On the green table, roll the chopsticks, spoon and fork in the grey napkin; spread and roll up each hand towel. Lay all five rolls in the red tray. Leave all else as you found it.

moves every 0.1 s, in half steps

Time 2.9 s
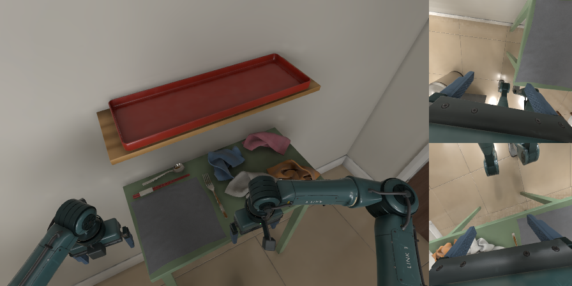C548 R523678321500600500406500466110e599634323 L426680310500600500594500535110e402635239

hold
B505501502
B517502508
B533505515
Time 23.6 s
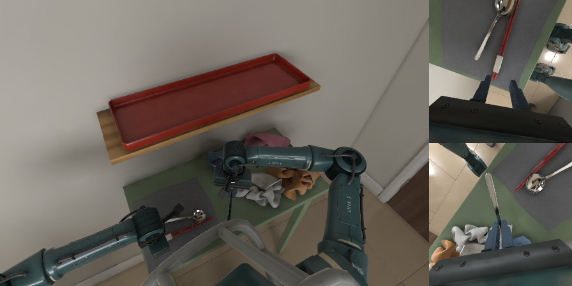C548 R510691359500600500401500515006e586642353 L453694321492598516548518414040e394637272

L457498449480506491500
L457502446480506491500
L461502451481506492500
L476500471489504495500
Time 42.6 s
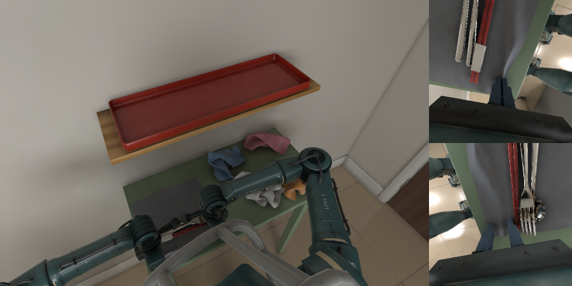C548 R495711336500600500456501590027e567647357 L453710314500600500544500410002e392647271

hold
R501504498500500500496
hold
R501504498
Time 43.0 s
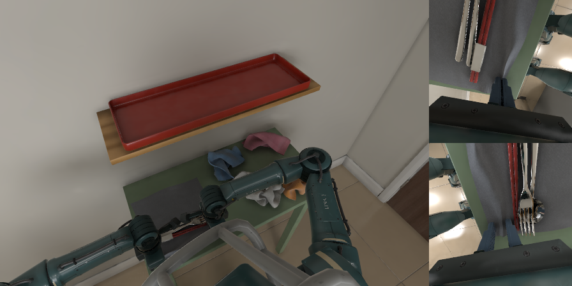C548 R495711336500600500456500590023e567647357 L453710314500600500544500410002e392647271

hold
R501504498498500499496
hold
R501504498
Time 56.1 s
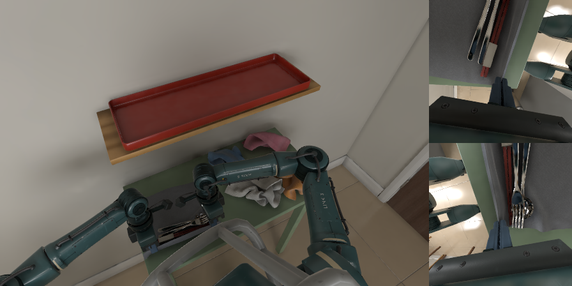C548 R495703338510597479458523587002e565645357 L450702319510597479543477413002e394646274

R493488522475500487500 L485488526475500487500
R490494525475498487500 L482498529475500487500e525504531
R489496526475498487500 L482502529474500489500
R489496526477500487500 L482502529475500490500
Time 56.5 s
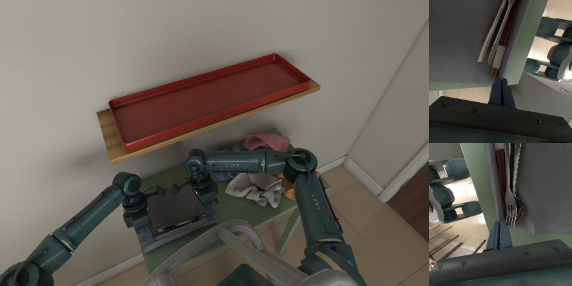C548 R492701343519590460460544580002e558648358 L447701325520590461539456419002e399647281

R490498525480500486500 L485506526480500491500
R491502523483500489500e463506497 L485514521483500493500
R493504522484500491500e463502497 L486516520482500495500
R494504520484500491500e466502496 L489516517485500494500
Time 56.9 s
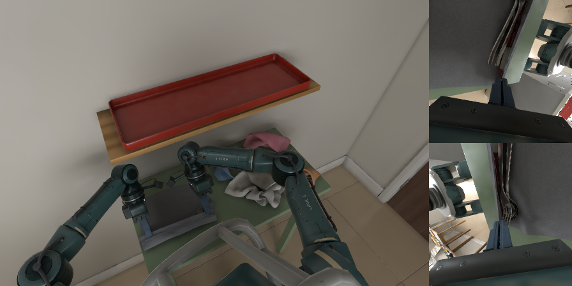C548 R490700349525581447464559572002e549649357 L445703331527580447535440428002e406651288

R498506513e475504497 L490512510491500496500
R501502506e491500499
Re499496502 Le502494504
hold
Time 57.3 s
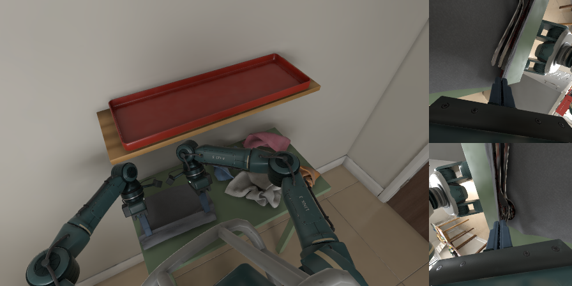C548 R489701350526579444465561571002e546650356 L444704332529578445534438429002e408652290

hold
hold
R501504506 L496504502
R498506511e489492498 L495506507e504500501
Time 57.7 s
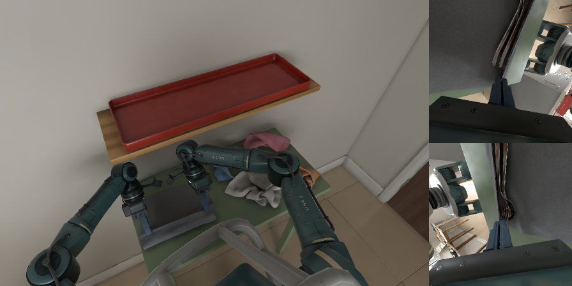C548 R489701350526579444465561571002e546650356 L444704332529579445534438429002e409652290

R497506512e484490499 L493508510499502504500
R497504512 L493508510
R497506512 L496506509
R496508509 L496510509
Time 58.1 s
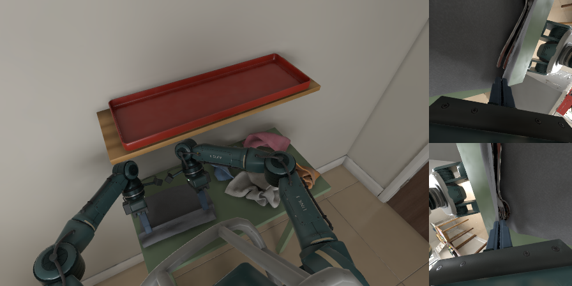C548 R488702352526579445465561571002e543649356 L443705334527579445534438429002e411652292

R498504506
R501502503
hold
hold
R500500500500500500518 L497500501500500500518
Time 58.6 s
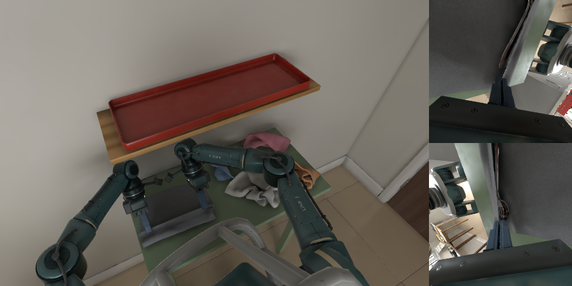C548 R487702353527579445465561571002e543649356 L443706335527579445535439429002e412652293

hold
hold
hold
hold
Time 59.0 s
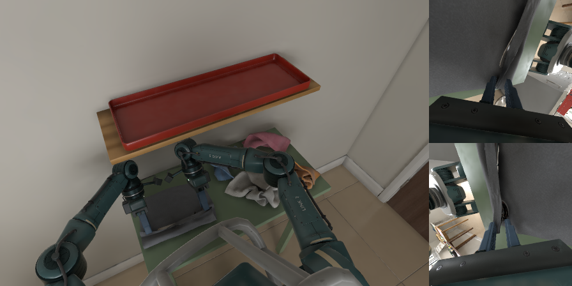C548 R487702353527579445465561571020e543649356 L443706335527579445535439429020e412652293

hold
hold
hold
R498500503500500500510 L501498503500500500510
R496496509502500501500 L498494506502500501500
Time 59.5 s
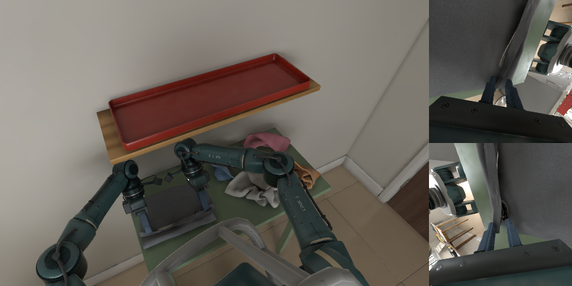C548 R487702354527579445465561571028e542649356 L443705336527579445535439429026e412652293

R494494513504500501500 L496490509504500501500
R493494514504500501500 L495488511506500502500
R490494518509500504500 L494488513509500504500
R490492522516500509500 L491488516516500509500
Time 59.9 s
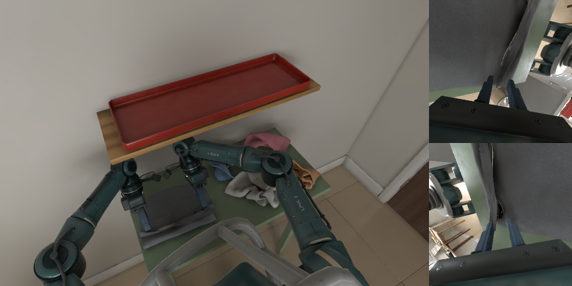C548 R485701357525583450464556575030e541648355 L442703338525583450536444426030e412650293

R490490522521500512500e513470502 L489486519521500512500
R489492524524500511500e516472501 L488486521522500510500
R492492519519500508500 L493488517519500508500
R496494509
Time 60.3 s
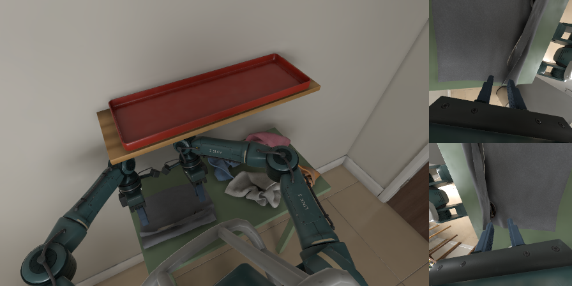C548 R484699361519591462461542582030e544643356 L440700342519591462540458418030e409646290

R499500502502500501500 L499500502
hold
hold
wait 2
R502502501 L501502498
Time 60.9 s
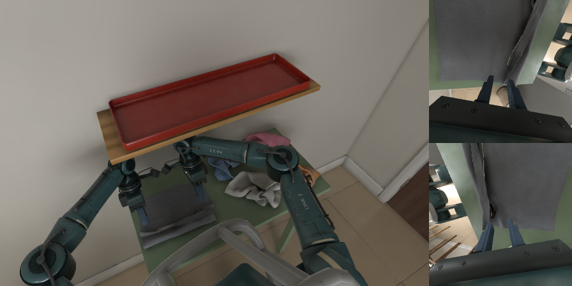C548 R483699361518591462460542582030e544642356 L440700342519591462540458419030e409646290

hold
hold
hold
R499496484509500504504 L510498492508500506495
R499492470518500510500 L520498485518500510500
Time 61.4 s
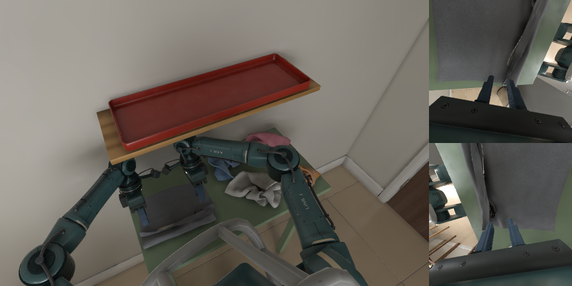C548 R483699361518592464460540583030e545642356 L440701341517592464540460418026e408645289

R502488462521500512500 L524496480522500510496
R500492464519500511500 L524498480520500509500
R499492466520500509500 L522498481520500509500
R500492468520500509500 L521500483519500508500
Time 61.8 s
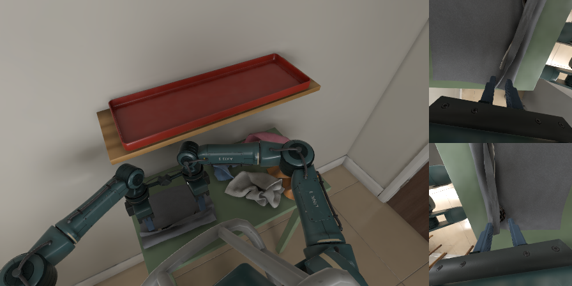C548 R483697353510597479457523587034e553637356 L445700337510597479543477413022e402642283

R501502477514500507500 L515508489514500507500
R502514487507500505500 L506516495508500506500e496496495
R503520492505500503500 L501520498505500503500e496498495
R506518492505500503500 L499520497504500501500
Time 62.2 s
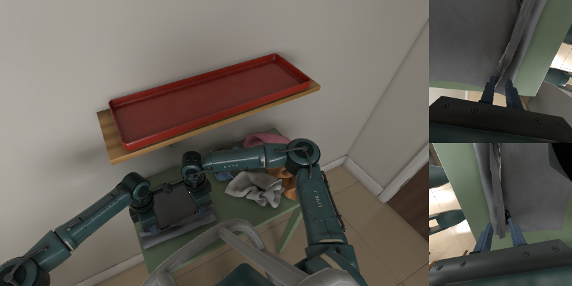C548 R484699349506599487456514589034e556636356 L447703335506599487544486411022e400641281

R506518492506500502500 L499520497504500501500
R503518492504500501500 L501520498505500503500
hold
R501504498 L501504498
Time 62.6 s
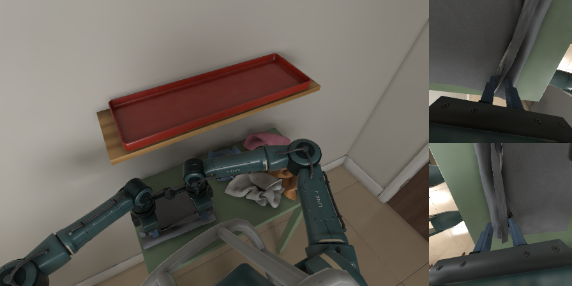C548 R485702348505599490456511589034e557637357 L447706335504599490544489411022e399643281

hold
L500500500
hold
hold
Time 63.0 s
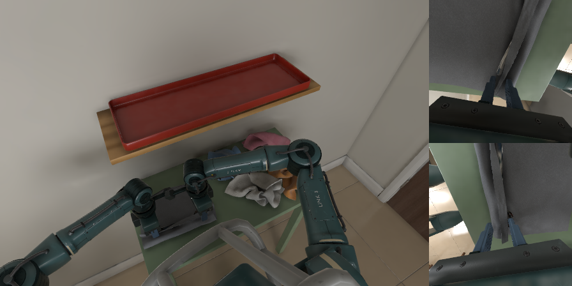C548 R485703348505599490456511589034e557637357 L448706335504599490544490411022e399643281

hold
L500500500500500500496
L501502498
hold
L500502500500500500496
